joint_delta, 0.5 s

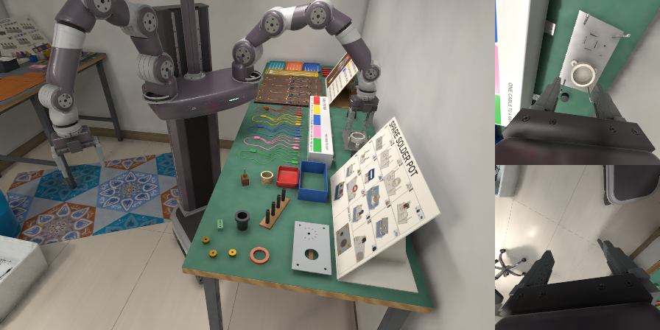R joints 60 13 38 96 0 33 -60, 238 -499 940, 0 0 -100, 0 100 0, 94. L joints 40 43 22 72 -1 42 -70, 427 496 898, 0 1 -100, 51 86 1, 62. Torso joints 722. Base. Camera 1131 -452 1482, -70 42 -58, 51 86 0

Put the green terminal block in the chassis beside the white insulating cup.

R500500500500500500500500 L373369565650508419639496 B500500500
